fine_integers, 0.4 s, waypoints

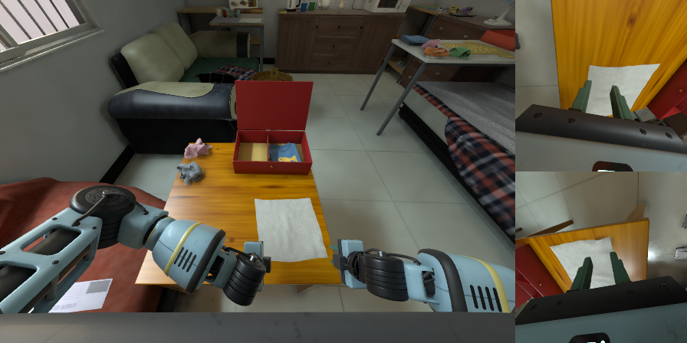R 366 -248 629, 42 6 -91, -91 1 -42, 33. L 361 -5 629, 41 -15 -90, 91 -1 42, 35. Base. Head 0 50. Camera 216 0 1226, 64 0 -77, 0 -100 0
36627,-24823,62908,-19576,19538,-3648,3250,36086,-484,62938,19610,18861,2738,3492,0,0,0,-14,8720

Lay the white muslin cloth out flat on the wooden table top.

37187,-24729,62822,-19744,19550,-3476,3468,36595,-484,62843,19738,18990,2664,3503,3,3,-3,-12,8720
